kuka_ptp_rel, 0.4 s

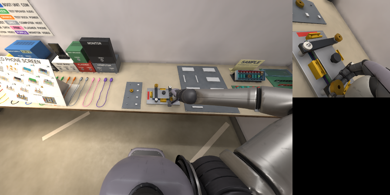R joints 130 53 27 128 44 39 -96, 452 -151 59, 0 0 -100, 98 20 0, 22, tips 11 24 103, 19 59 104, 5 59 104, -9 34 53. Torso joints 764. Base. Head 2 58. Camera 118 1 599, 53 2 -85, 4 -100 0

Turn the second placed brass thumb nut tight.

PTP_REL {A1 0.65, A2 -0.15, A3 -0.75, A4 -0.15, A5 0.64, A6 -1.12, A7 -1.23}
GRIP(37.2)
SET_thumb({thumb_x -1.1, thumb_y -21.3, thumb_z 4.8})
SET_index({index_x 0.8, index_y 4.1, index_z 1.8})
SET_middle({middle_x -0.2, middle_y 5.4, middle_z 2.1})
SET_ring({ring_x 0.0, ring_y 0.0, ring_z 2.6})
